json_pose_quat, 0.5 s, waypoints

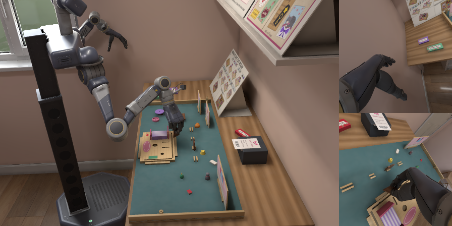R 401 -429 894, 2 19 -98, 11 -98 -18, 1, tips 15 38 124, 24 53 125, 6 55 125, -10 42 58, -22 41 53. L 368 367 1090, 0 0 -100, -100 0 0, 96, tips 15 12 123, 21 -106 124, 4 -106 125, -13 -107 122, -28 -104 102. Base. Camera -133 -1566 1697, 35 80 -49, 90 -42 -4
{"right": {"position": [0.401, -0.429, 0.894], "rotation": [0.092, -0.994, -0.054, -0.014], "gripper": 0.001, "thumb": [0.015, 0.038, 0.124], "index": [0.024, 0.053, 0.125], "middle": [0.006, 0.055, 0.125], "ring": [-0.010, 0.042, 0.058], "little": [-0.022, 0.041, 0.053]}, "left": {"position": [0.368, 0.367, 1.090], "rotation": [0.002, 0.707, -0.707, 0.000], "gripper": 0.096, "thumb": [0.015, 0.012, 0.123], "index": [0.021, -0.106, 0.124], "middle": [0.004, -0.106, 0.125], "ring": [-0.013, -0.107, 0.122], "little": [-0.028, -0.104, 0.102]}, "base": [0.000, 0.000, 0.000]}

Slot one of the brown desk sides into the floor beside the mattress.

{"right": {"position": [0.380, -0.429, 0.889], "rotation": [0.116, -0.992, 0.039, 0.006], "gripper": 0.000, "thumb": [0.016, 0.045, 0.122], "index": [0.023, 0.049, 0.124], "middle": [0.006, 0.052, 0.124], "little": [-0.022, 0.041, 0.052]}, "left": {"position": [0.367, 0.367, 1.091]}}
